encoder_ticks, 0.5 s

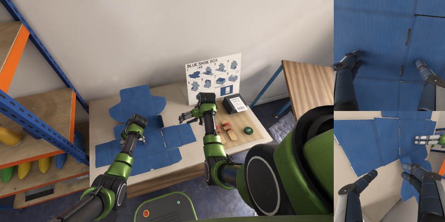R joints 16 9 88 0 -93 -101, 528 -261 101, 12 63 -77, 3 77 64, 53, tips 0 -35 145, 12 35 146, -12 34 147. L joints -26 18 63 -35 -99 -66, 509 79 17, -4 -1 -100, 2 100 -1, 119, tips 0 69 145, 12 -67 147, -12 -68 146. Torso joints 714. Base. Head -16 56. Camera 96 -22 928, 54 -15 -83, -28 -96 0
2235,2155,3047,2054,989,903,53,0,-35,145,12,35,146,-12,34,147,1756,2253,2764,1650,916,1292,119,0,69,145,12,-67,147,-12,-68,146,714,0,0,2048,1865,2685

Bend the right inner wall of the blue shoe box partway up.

2368,2210,2863,2145,1020,711,53,0,-35,145,12,35,147,-12,35,147,1771,2317,2641,1669,918,1274,102,0,60,148,12,-46,150,-12,-68,146,712,0,0,2048,1866,2685
